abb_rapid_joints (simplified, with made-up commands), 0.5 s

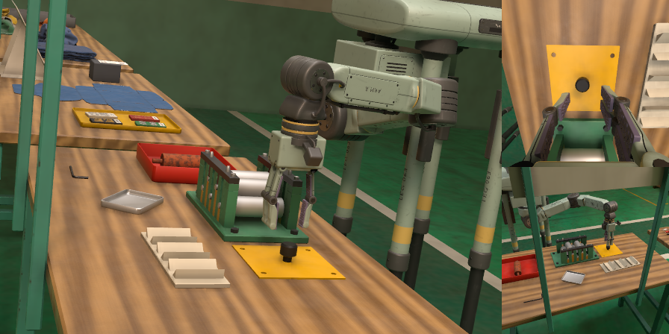R joints -95 106 87 81 75 95 -73, 569 463 81, 0 0 -100, 100 -6 0, 52. Torso joints 617. Base. Camera 1198 1727 474, -39 -90 -22, -92 37 13
MoveAbsJ [-95.2,105.8,87.1,80.8,74.8,95.5,-73.3], v10, fine, tool0;
g_MoveTo 52.0;
Set_torso [617.0];
Set_base [0.0,0.0,0.0];

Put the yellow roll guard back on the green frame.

MoveAbsJ [-95.7,104.8,87.8,79.9,75.7,94.7,-71.0], v40, fine, tool0;
